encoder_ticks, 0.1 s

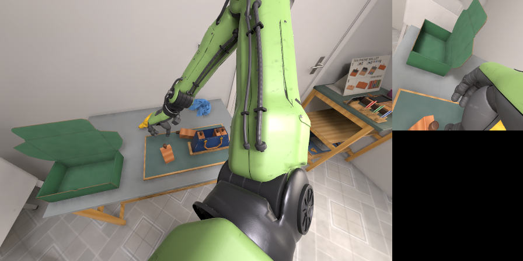R joints -36 137 125 -6 113, 463 -238 244, 0 0 -100, 84 55 0, 36, tips 15 21 124, 24 72 125, 6 72 125, -10 40 66. Torso joints 738. Base. Head -49 49. Camera 101 -59 691, 44 -50 -75, -75 -66 0
1643,3611,3470,1976,3338,36,15,21,124,24,72,125,6,72,125,-10,40,66,738,0,0,2048,1494,2602

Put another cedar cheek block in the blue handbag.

1647,3611,3469,1981,3340,36,15,22,124,24,72,125,6,72,125,-10,41,66,718,0,0,2048,1494,2602
